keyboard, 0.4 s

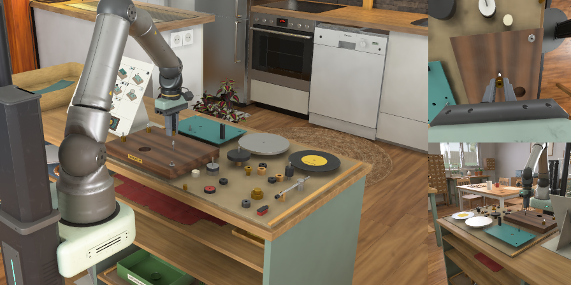R -136 666 1703, 0 100 0, -66 0 -75, 16. Base. Camera 784, 0 38 92, 100 -1 0

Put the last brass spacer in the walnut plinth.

> f23 s1 x4
